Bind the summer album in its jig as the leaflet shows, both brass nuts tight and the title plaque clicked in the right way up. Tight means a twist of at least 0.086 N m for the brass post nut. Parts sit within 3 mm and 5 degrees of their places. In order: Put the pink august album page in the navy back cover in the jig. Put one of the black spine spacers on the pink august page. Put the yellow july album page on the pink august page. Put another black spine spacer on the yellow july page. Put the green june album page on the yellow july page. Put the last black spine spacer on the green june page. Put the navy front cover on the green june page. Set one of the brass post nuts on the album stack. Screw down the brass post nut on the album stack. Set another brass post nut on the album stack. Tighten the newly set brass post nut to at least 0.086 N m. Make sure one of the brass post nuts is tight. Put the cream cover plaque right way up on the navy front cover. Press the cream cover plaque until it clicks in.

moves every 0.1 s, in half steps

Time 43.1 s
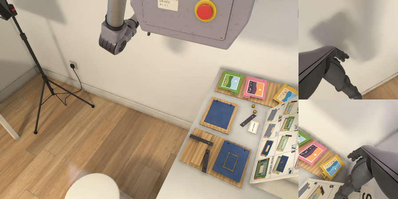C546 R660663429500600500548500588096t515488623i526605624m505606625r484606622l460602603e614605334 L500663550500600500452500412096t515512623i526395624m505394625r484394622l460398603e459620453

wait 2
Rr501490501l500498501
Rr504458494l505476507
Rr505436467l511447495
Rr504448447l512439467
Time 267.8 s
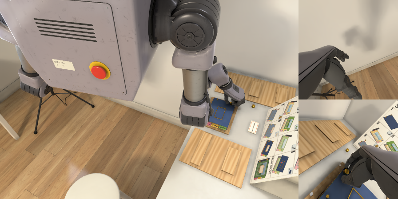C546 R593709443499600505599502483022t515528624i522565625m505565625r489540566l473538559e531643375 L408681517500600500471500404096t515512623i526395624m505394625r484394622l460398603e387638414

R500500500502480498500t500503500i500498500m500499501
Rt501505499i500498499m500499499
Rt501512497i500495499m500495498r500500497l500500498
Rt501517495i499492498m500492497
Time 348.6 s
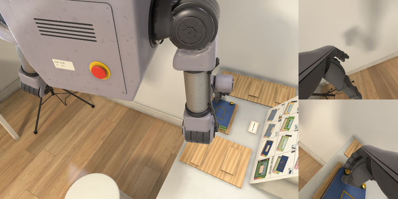C546 R577709451501600499530501595022t515528624i522565625m505566626r489540566l473537559e534643358 L408681517500600500471500404096t515512623i526395624m505394625r484394622l460398603e387638414

R502500500502400502500
R502500500500400502500
R502500500500402502500
R502500500501420504500
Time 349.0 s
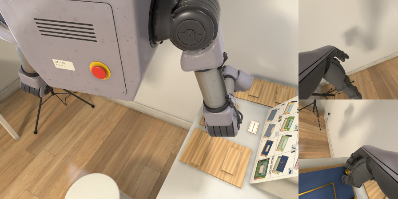C546 R578709451502600500467501594022t515528624i522565625m505566626r489540566l473537559e551639362 L408681517500600500471500404096t515512623i526395624m505394625r484394622l460398603e387638414

R502498500501442504500
R500498500500468502500
hold
hold
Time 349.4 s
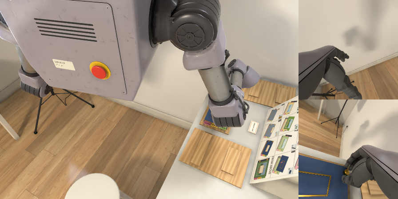C546 R578709451501600501435500576022t515528624i522565625m505566626r489540566l473537559e555637368 L408681517500600500471500404096t515512623i526395624m505394625r484394622l460398603e387638414

hold
Rt500502500i500499500m500498500
Rt500505500i500496500m500495500
R500502498t501505499i500499500m500498499
Rt500501500m500499500
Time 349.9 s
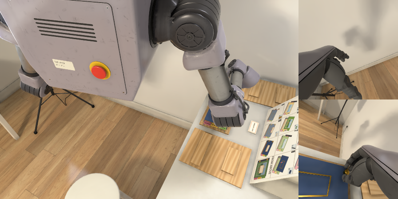C546 R578709451501600501435500576016t515532624i522563625m505562625r489540566l473537559e555637368 L408681517500600500471500404096t515512623i526395624m505394625r484394622l460398603e387638414

Rt500499500i500501500m500499500
Rt500505498i500497499m500496499
Rt501512496i499493498m500493497r500500497l500500498
Rt502516495i499492498m500492497
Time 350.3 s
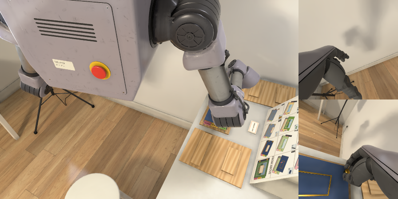C546 R578709451501600501435500576009t515536623i522560624m505560624r489540564l473537558e555637368 L408681517500600500471500404096t515512623i526395624m505394625r484394622l460398603e387638414

Rt501513496r500500497l500500497
Rt501509497i500497499m500495498r500500497
Rt500506498i500498499m500496498l500500498
Rr500500497l500500498
Rt500507498r500501497l500500498
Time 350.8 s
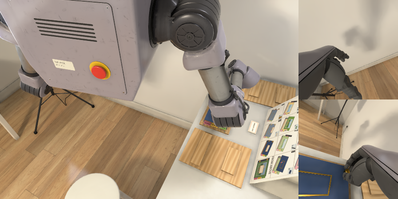C546 R578709451501600501435500576009t515536623i522560624m505560624r489540560l473537555e555637368 L408681517500600500471500404096t515512623i526395624m505394625r484394622l460398603e387638414

Rl500501498
hold
R500500500500504500500t501509497i500496499m500495498r500501498l500501498
R500500500500520500500t501510497
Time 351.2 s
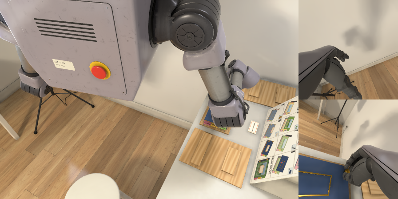C546 R578709451501600501436500577009t515536623i522560624m505560624r488541558l473538553e555637368 L408681517500600500471500404096t515512623i526395624m505394625r484394622l460398603e387638414

R500500500500542500500m500494498l500501498
R498500500500568500500r500501499
R496500501500588500500t501511497i500495499m500493497l500501499
R496500501500600500500t501513496i500494499m500492497r500501499
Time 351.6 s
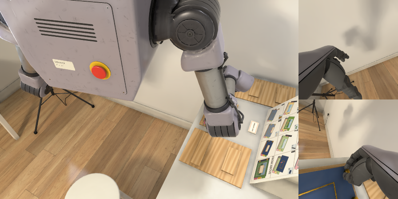C546 R578709451500600500476500597008t515537623i522559624m505560625r488542556l472539551e548639360 L408681517500600500471500404096t515512623i526395624m505394625r484394622l460398603e387638414

R498500500502602500500t501515495i499493498m500491496l500501500
R498500502502598500500t502516494
R498502502500598498500t502517493i499491497m500489495
R498502502500598498500
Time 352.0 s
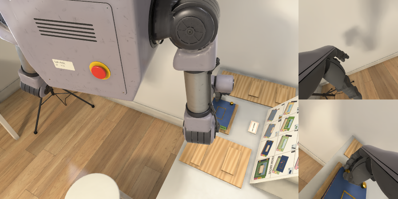C546 R577709451499600500548500587007t515537623i522559624m505560625r488543555l472540551e530643359 L408681517500600500471500404096t515512623i526395624m505394625r484394622l460398603e387638414

R500500500500496500500
hold
hold
hold
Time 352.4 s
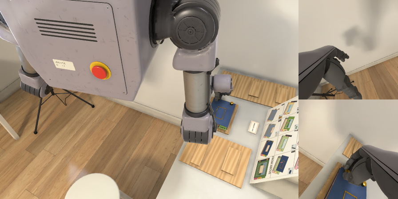C546 R577709451499600500547500588007t516537623i521558625m505559625r488543555l472540551e530643359 L408681517500600500471500404096t515512623i526395624m505394625r484394622l460398603e387638414

hold
Rt501516494i499493497m500491496
Rt500507498i500497499m500496499
Rt500499500i500501500m500501500
hold
Ri500501500
Rt500499500i500501500m500501500
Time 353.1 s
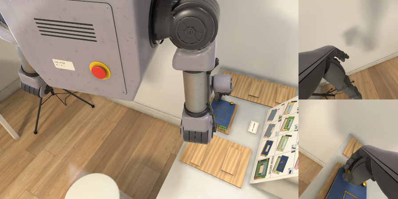C546 R577709451499600500547500588011t516535623i522560625m505561625r488543555l472540551e530643359 L408681517500600500471500404096t515512623i526395624m505394625r484394622l460398603e387638414

Rt500498500i500502500m500502500
Rt500497500i500504500m500504500
Rt500497500
R500500500500496500500i500502500r500499502l500499502
R502500500506478497500t500497500i500501500r500499505l500499504
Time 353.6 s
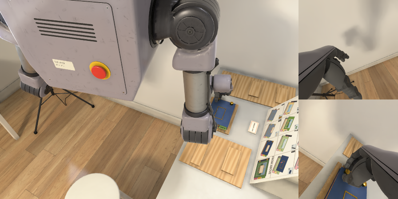C546 R577709451499600500546500589018t516532623i522564625m505565625r488543556l472540551e531643359 L408681517500600500471500404096t515512623i526395624m505394625r484394622l460398603e387638414

R504500497509458495500r500499506l500499504
R503502495505450495500t500498501i500501501r500499505l500499505
R502502498502452500500t499499501m500499500r500498506l500498505
R500500500502468502500t499502501i500497500m500496500
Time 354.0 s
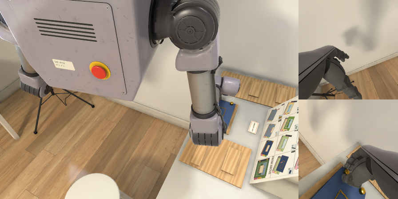C546 R577709451501600504515495599019t517531624i522565626m505565625r489541563l473538557e538642355 L408681517500600500471500404096t515512623i526395624m505394625r484394622l460398603e387638414

Rt498499500i500499499m500500501
R500502498500498500500t499504499i500496499m500498499
Rt500510497i500494499m500495498r500501498l500500498
Rt501516495i499491498m500492497r500500497
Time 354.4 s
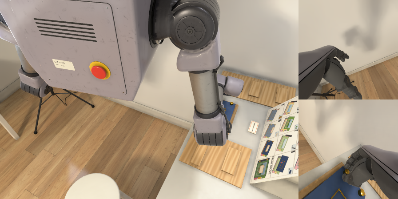C546 R578709451501600505509495599012t515534623i522561625m505561624r489540565l473537559e540641355 L408681517500600500471500404096t515512623i526395624m505394625r484394622l460398603e387638414

Rt501513496r500500497l500500497
R500500502t501512496i499493498r500500497
Rt501507498i500496498m500498499r500500497l500500498
Ri500496499l500500498
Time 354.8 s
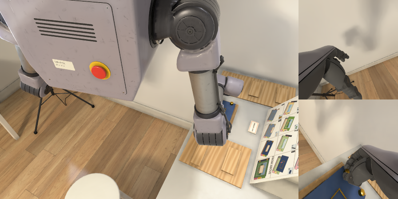C546 R578709451501600505510495599008t515536623i522559625m505559624r489540561l473537556e540641355 L408681517500600500471500404096t515512623i526395624m505394625r484394622l460398603e387638414

Rr500501497l500500498
Rl500501498
hold
Ri500495498m500497499r500501498l500501498
hold
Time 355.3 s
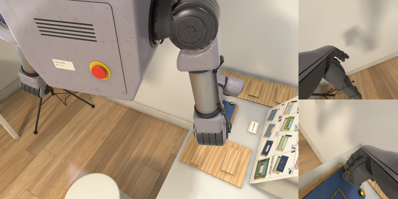C546 R578709451501600505510495599009t515536623i522560625m505559624r488542557l473538553e540641355 L408681517500600500471500404096t515512623i526395624m505394625r484394622l460398603e387638414

R500500500500502500500t501511497i499493498m500495499l500501498
R500500500500514500500t502521492i499488496m500491496r500501500l500501499
R500502500500530500500t503528487i499485494m500487494r500501500
R500502500500552500500t503528487i499485494r500501499l500501500
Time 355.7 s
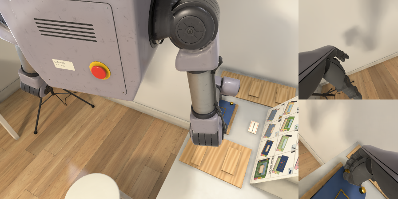C546 R577709451501600505525495597007t515537623i521559624m505559624r488543557l472539551e537642355 L408681517500600500471500404096t515512623i526395624m505394625r484394622l460398603e387638414

R500502502500572500500t504531485i499483493m500485493
R500502502500582498500t506534482i498481492m500483491
R500502502498584498500t507538478i498479490m500481490l500500499
R502502502498582498500t508540476i498478490m500480489
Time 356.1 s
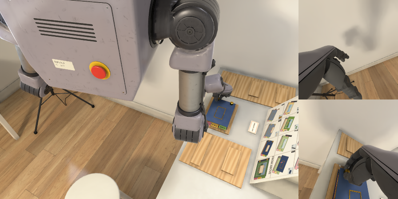C546 R577709451503600503569496572006t513537623i521558624m505558624r488543556l472540551e524644361 L408681517500600500471500404096t515512623i526395624m505394625r484394622l460398603e387638414

R502502500500584498500
R502502500500584498500
R502502500498580498500t507531484i499484493m500484492
R502500498498552500500t504511496i500495498m500494497
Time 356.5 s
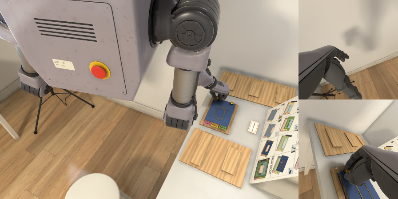C546 R577709452505600501599495516006t510537623i521557624m505559624r488543556l472540551e518644373 L408681517500600500471500404096t515512623i526395624m505394625r484394622l460398603e387638414

R504500497500524500500t502500500i500501500m500499500
R501500496500508500500t503500500i500502500m500500499
R502500498498504500500t502500500m500501500
Ri500501500
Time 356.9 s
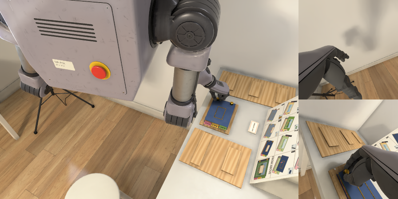C546 R578709451505600500599495509011t511534623i522560625m505560624r488543556l472540551e518643376 L408681517500600500471500404096t515512623i526395624m505394625r484394622l460398603e387638414

R500500500500502500500t501499499i500502500m500503500
R500500500t502495500i501506500m500505500r500499503l500499503
Rt503493500i501507500r500499505l501498505
R500500502500494500500t503495502i500505501m500503501r500499505l501498505
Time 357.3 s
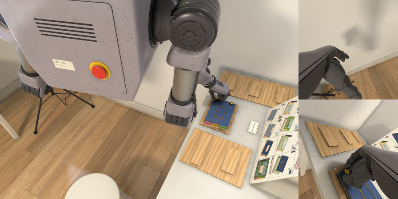C546 R578709451505600500599495509021t514529623i522566625m505564624r488542559l473538554e518643376 L408681517500600500471500404096t515512623i526395624m505394625r484394622l460398603e387638414

R500500500500462500500t502496502i500501501r500499505l500499505
R500502498500426500500t501499501r500499505l500500504
R499502494500408500500t501499500r500499504l500500503
R501504492500406500500r500499503
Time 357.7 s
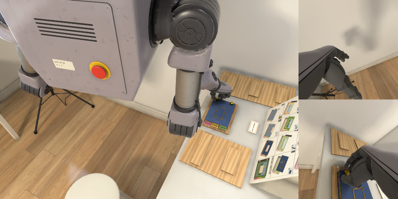C546 R577709452504600502582495557022t517529624i522566626m505565625r489541565l473538559e520644366 L408681517500600500471500404096t515512623i526395624m505394625r484394622l460398603e387638414

R501504494500404500500t499498501l500500501
R501502494500404500500
R503504494500404502500t497497501
R503504495500412502500t497499500i500497500m500498500
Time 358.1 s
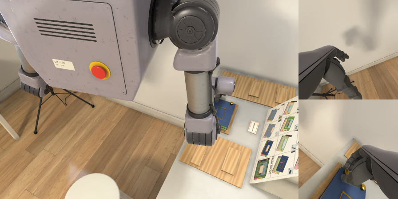C546 R578709451501600504527496596020t517530624i522566626m505565625r489540566l473538559e533643357 L408681517500600500471500404096t515512623i526395624m505394625r484394622l460398603e387638414

R501502496502444500500t497502500i500495500m500496500
R500502498502476500500t498503499i500497499m500498499
Rt500510497i500495498m500496498r500500497l500500498
Rt501516495i499493497m500493497
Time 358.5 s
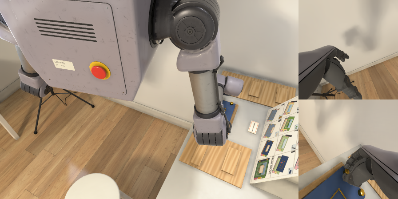C546 R578709451501600505510495599011t515535623i522561624m505561624r489540565l473538558e540641355 L408681517500600500471500404096t515512623i526395624m505394625r484394622l460398603e387638414

Rt502515496i499493498r500500497l500500497
R500500500i499493498r500500497
Rr500500497l500500498
Rt501512496i499492498m500495498l500500498
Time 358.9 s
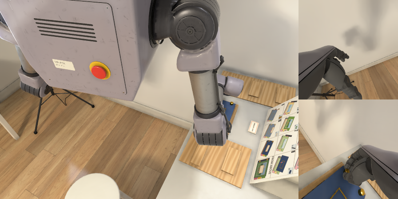C546 R578709451501600505510495599008t515537623i522560624m505560624r489540561l473538556e540641355 L408681517500600500471500404096t515512623i526395624m505394625r484394622l460398603e387638414

Rr500500497l500500498
Rl500500498
hold
Rr500501498l500501498
R500500502500502500500t502517493i499490496m500493497
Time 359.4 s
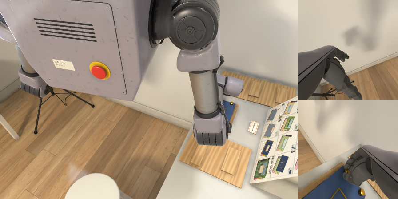C546 R578709451501600505510495599008t515537623i522560625m505559624r488541558l473538553e540641355 L408681517500600500471500404096t515512623i526395624m505394625r484394622l460398603e387638414

R500500502500514500500t504530485i499483493m500486493r500502499
R502502502500528500500t506539477i498478490m500481490l500501499
R502502502500552500500r500501499
R500500502500572500500t507539476i498478490m500481490r500501499l500501499
